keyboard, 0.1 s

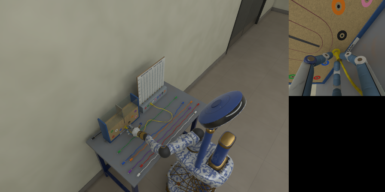R -203 1704 1180, -72 30 62, 23 96 -19, 20, tips 0 -20 147, 14 8 147, -15 9 146. Base. Camera 1768, -2 72 69, 100 3 0

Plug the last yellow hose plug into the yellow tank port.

> middle 2 -1 0
